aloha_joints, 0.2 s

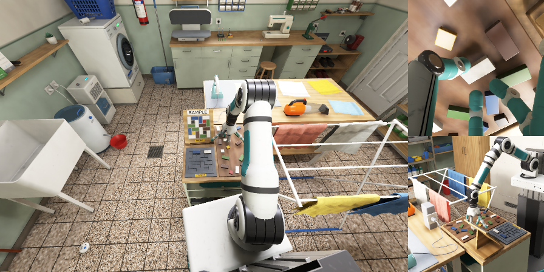R joints 15 50 93 1 37 1, 613 -150 58, 0 1 -100, 96 -29 0, 34, tips 0 -25 147, 109 -35 133, 14 20 147, -15 20 147, -113 -36 129. Torso joints 804. Base. Camera 17 167 885, 61 -15 -78, -24 -97 0
[0.269, 0.873, 1.617, 0.015, 0.651, 0.016, 0.21, 0.000, -0.025, 0.147, 0.109, -0.035, 0.133, 0.014, 0.020, 0.147, -0.015, 0.020, 0.147, -0.113, -0.036, 0.129, 0.804, 0.000, 0.000, 0.000]

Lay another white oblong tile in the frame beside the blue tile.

[0.286, 0.914, 1.576, -0.001, 0.649, 0.016, 0.21, 0.000, -0.025, 0.147, 0.111, -0.036, 0.131, 0.015, 0.020, 0.147, -0.015, 0.020, 0.146, -0.113, -0.036, 0.129, 0.805, 0.000, 0.000, 0.000]
